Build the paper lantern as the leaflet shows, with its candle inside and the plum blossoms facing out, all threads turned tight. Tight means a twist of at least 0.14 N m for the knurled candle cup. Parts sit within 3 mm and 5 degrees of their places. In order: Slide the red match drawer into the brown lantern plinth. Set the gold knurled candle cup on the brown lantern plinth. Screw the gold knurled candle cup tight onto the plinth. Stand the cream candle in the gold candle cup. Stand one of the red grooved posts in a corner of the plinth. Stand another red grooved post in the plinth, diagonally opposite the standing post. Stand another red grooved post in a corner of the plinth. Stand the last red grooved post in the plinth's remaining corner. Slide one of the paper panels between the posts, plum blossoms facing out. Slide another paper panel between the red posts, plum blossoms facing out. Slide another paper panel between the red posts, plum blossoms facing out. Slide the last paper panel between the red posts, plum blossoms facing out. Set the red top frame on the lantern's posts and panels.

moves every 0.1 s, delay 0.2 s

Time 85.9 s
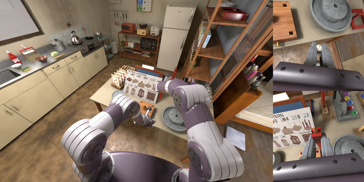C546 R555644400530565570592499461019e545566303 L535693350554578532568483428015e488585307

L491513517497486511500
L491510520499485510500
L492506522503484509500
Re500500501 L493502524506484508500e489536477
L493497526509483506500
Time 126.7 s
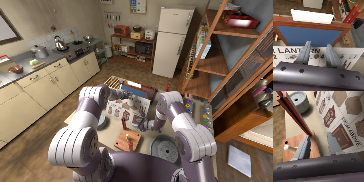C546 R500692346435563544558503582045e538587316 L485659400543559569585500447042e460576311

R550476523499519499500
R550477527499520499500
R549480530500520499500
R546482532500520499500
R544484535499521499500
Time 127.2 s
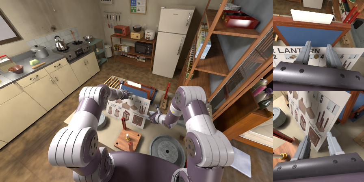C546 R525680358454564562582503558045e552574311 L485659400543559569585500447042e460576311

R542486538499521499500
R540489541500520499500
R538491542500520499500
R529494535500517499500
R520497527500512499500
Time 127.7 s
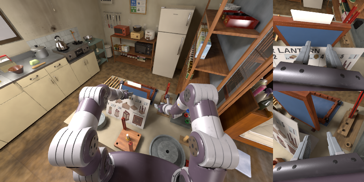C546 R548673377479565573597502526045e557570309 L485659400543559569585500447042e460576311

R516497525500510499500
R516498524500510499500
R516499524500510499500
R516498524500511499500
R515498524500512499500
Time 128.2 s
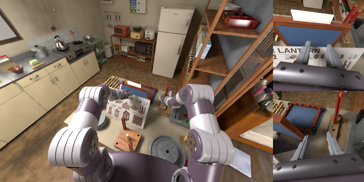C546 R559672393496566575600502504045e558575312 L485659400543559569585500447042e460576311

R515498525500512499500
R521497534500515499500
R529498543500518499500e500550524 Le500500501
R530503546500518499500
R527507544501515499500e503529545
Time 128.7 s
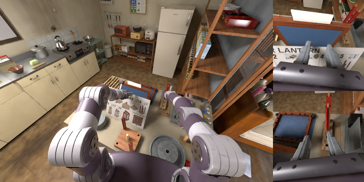C546 R568672409511567573599501484045e556602304 L485659400543559569585500447042e460576311

R520514536501509499500e504525540
R514519528
R509519520
R506513514
R502507507e502511508
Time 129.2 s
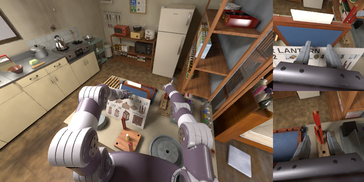C546 R580678429527568569593499464045e558617323 L485658400543559569585500447042e460575310

hold
R499499499
hold
hold
R500499498
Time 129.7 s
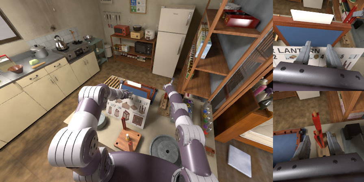C546 R581681434527567569593499464045e559622327 L485658400543559569585500447042e460575310

hold
R501499499501500500500
R502499502502500500500
R503499502502500500460
R502499500501500499460
R501498499500500499469
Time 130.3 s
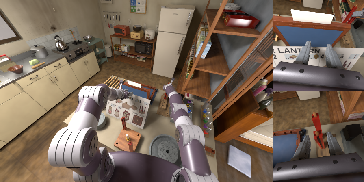C546 R582682434527566570593500464045e559624327 L485658400543559569585500447042e460575310

R500498498500500500500
hold
hold
R500493498
R500484498
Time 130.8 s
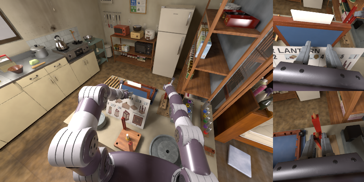C546 R582682435527566570593500464019e560625327 L485658400543559569585500447042e460575310

R498475496
R496469491
R490468481
R482471468
R476475459500501500500
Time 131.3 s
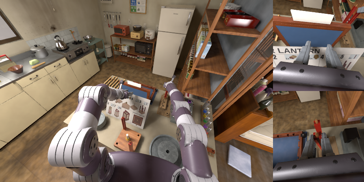C546 R581673434527565571593500464019e559615326 L485658400543559569585500447042e460575310

R475476456
R475476456
R475476456499502501500
R475476457
R475476457
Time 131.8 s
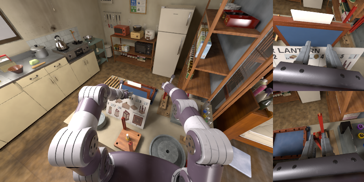C546 R570659415528564571593500464019e553594309 L485658400543559569585500447042e460575311

R476477458499501500500
R479479462
R483483470e494481476
R487488478
R492493486500501500500
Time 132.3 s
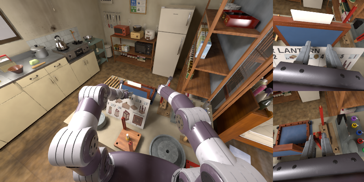C546 R558647393529565570593500462019e548581289 L485658400543559569585500447042e460575311

hold
hold
R500499499
hold
B497501500
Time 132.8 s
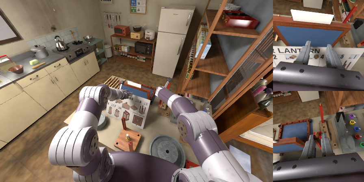C546 R554645387530565570592500461019e547578284 L485659400543559569585500447042e460576311

B487504500
B474508500
B461512500
B450515500
B443518501
R499498498 B441518501
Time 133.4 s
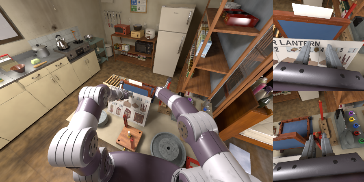C546 R554645386530565570592500461019e546578281 L485659398543559568585500447042e459575308

B443518500
B448516500
B457513500
B467509501
B482505500
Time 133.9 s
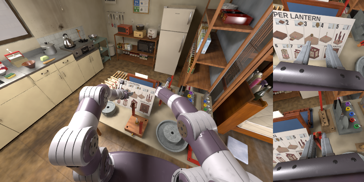C546 R554644388530565570592499461019e547578285 L486658401543558569585500447042e461576313

hold
hold
hold
hold
R499497496500500500500
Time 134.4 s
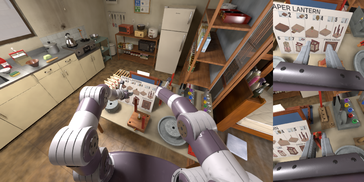C546 R554644388530565570592500461019e547578285 L486659400543559569585500447042e460576312

hold
hold
hold
hold
hold
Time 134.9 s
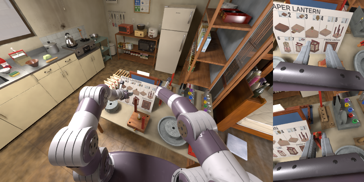C546 R554644387530565570592499461019e547578285 L485659400543559569585500447042e460576312

R495501493
R490505487e496497496 Le500501500
R484509482500501500500e494496495
R479512479500502500500
R476518476
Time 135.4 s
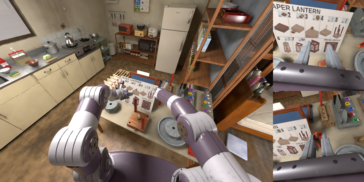C546 R552646385530565570592499461019e546578283 L485659400543559569585500447042e460576311

R476522475501501500500
R480523478
R484522483500501501500
R489519489
R493513493500501500500
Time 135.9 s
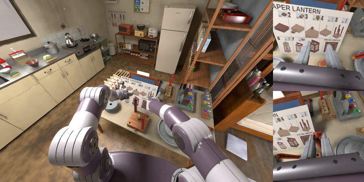C546 R541656374532564570591499459019e542581278 L485660400543559569585500447042e460577311

R497507496
R500501497500500500500
hold
hold
R495503502
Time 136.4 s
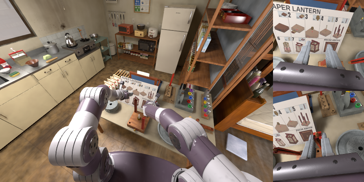C546 R537663370532564569591500458019e540583279 L485660400543559569585500447042e460577311

R489508504
R484511506
R481512507499499500500
R484510506
R488507503
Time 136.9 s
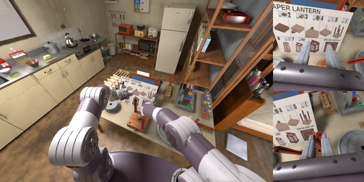C546 R533666372533565569591499458019e537585282 L485660400543559569585500447042e460577311

R494503501
hold
hold
hold
R501501500500500500505
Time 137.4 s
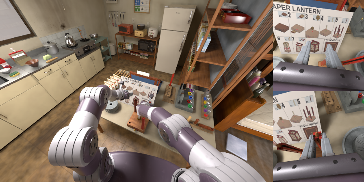C546 R528669374532565569591499458019e534588286 L485660400543559569585500447042e460577311

R501502500
R500502500e498500503
R500502500e498497505 Le500501501
R501503499e498498505
R501505498
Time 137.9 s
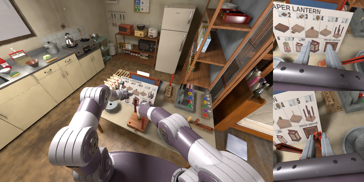C546 R528671375532565569591499458019e533589287 L485660400543559569585500447042e460577311

R501507498
R500509499
R500511499
R500512499
R500512498
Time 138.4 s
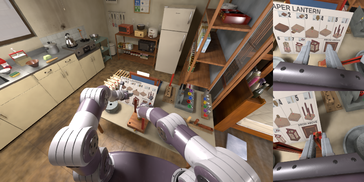C546 R528675375532565568591498458019e532591289 L485661400543559569585500447042e460578311

R500510499
R500506499
hold
R501503498500499501500
hold
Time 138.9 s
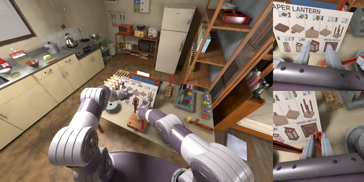C546 R528680375533565569591498458019e532595290 L485661400543559569585500447042e460578311

hold
R501503499499500500526
hold
hold
R500498499500500501500
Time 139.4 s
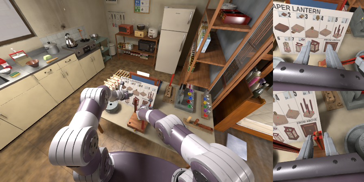C546 R528681375532565569591498459044e532595290 L486661400543559569585500447042e460578312

R500496497
R498490493
R497482488
R503474483
R513471479
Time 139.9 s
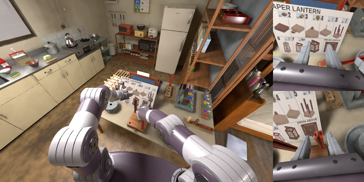C546 R527678373532565569591499459045e532594289 L485661400543559569585500447042e460578311

R531480482
R548491487
R557500496500502500500
R557503505500503499503
R555503514500503499500
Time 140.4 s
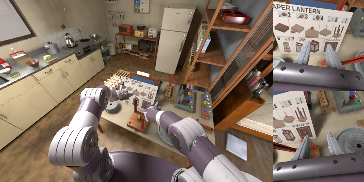C546 R542669366531565569591500459045e540583280 L485661400543559569585500447042e460578312

R553504520500503500504
R553504524500504500500
R553504525500504499500
R552504525501504499500
R551504525501504500504
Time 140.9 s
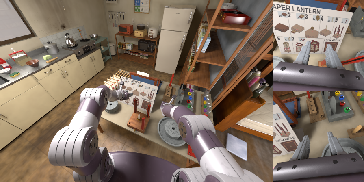C546 R570672375535566567589500454049e550585285 L485661400543559569585500447042e460578311

R552504525501504500500
R552504525500504500500
R552504525500504499500
R552504525501504499500
R551505524501504500500
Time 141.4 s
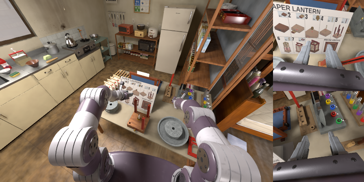C546 R596675389539566564586500448053e561591298 L485661400543559569585500447042e460578311

R550504524501503500503
R546504522500503500500
R542503520500503500500
R532502515501502499500
R522501510501502499500
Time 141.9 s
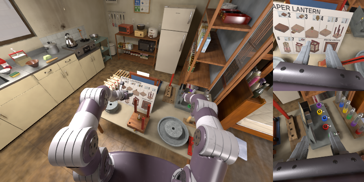C546 R621678402543566562582500443056e575598312 L485661400543559569585500447042e460578311

R511499505
hold
hold
hold
hold
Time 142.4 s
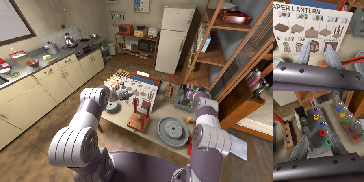C546 R629679406544566561581500441056e581601318 L485661400543559569585500447042e460578311

hold
R498499499
hold
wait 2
B503499502
B511495509
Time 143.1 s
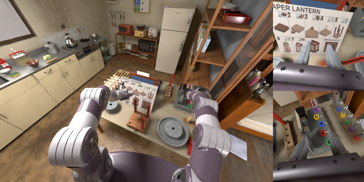C546 R629679406544566561581500441056e581601318 L485661400543559569585500447042e460578311

B524490518
B536486527
B547483534
B553480540
B556479542
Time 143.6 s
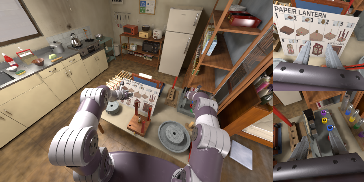C545 R629678407544565561581500441056e581601316 L486660401543558569585500447042e460578311

B556479542
B553481539
B547483535
B538486529
B527489521
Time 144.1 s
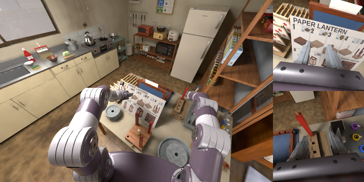C546 R629679406544566561581500441056e580601314 L485661399543559569585500447042e458578308

B514494511
hold
hold
hold
hold
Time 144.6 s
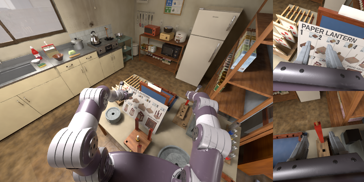C546 R629679405544566561581500441056e580600317 L485661399543559569585500447042e459577309

hold
hold
hold
hold
hold
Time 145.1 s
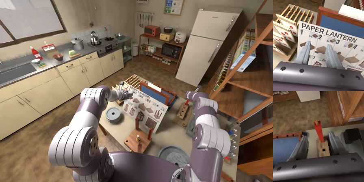C546 R629679406544566561581500441056e580601317 L485661400543559569585500447042e459578310

hold
R503505503500500500489
R507511508
R511516513
R513517515
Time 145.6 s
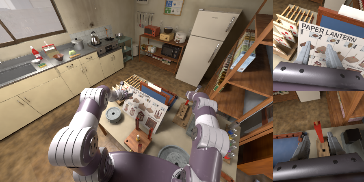C546 R630680407544566561581500441045e581602318 L485661400543559569585500447042e460578311

R511515513
R508511509
R504505505
hold
R499498499
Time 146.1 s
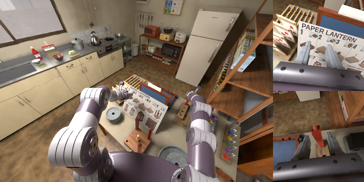C546 R635688414544566561581500441045e584615322 L485661400543559569585500447042e459578310

hold
hold
R502501501
R503502503500500499460
R501502502500500500460
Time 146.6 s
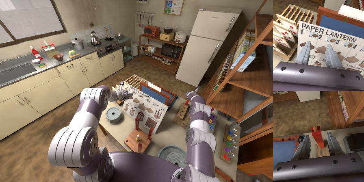C546 R636688415544566561581500441045e585617323 L485661400543559569585500447042e460578311

R499500500500499500469
hold
hold
hold
R499498498
R499490498 L499499502500497500500
